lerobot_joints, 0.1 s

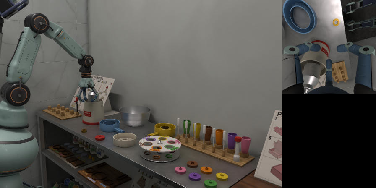R joints 2 5 117 1 48 -134, 379 -14 173, 0 0 -100, -65 76 0, 46, tips 0 -33 134, 26 15 132, -26 15 132. Torso joints 214. Base. Camera -517 -1433 567, 68 71 -20, 72 -69 1
{"j1.pos": 2.2, "j2.pos": 5.0, "j3.pos": 117.2, "j4.pos": 0.8, "j5.pos": 47.7, "j6.pos": -133.6, "grip.pos": 33, "thumb_x.pos": 0.0, "thumb_y.pos": -32.7, "thumb_z.pos": 134.4, "index_x.pos": 26.2, "index_y.pos": 14.9, "index_z.pos": 132.1, "middle_x.pos": -26.5, "middle_y.pos": 15.0, "middle_z.pos": 132.1, "t1.pos": 214.2, "forward.pos": 0.0, "left.pos": 0.0, "turn_left.pos": 0.0}

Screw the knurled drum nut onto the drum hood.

{"j1.pos": 5.4, "j2.pos": 6.2, "j3.pos": 124.1, "j4.pos": 1.3, "j5.pos": 39.6, "j6.pos": -138.3, "grip.pos": 34, "thumb_x.pos": 0.0, "thumb_y.pos": -31.8, "thumb_z.pos": 132.8, "index_x.pos": 27.8, "index_y.pos": 15.7, "index_z.pos": 132.0, "middle_x.pos": -28.0, "middle_y.pos": 15.8, "middle_z.pos": 132.0, "t1.pos": 214.2, "forward.pos": 0.0, "left.pos": 0.1, "turn_left.pos": 0.0}
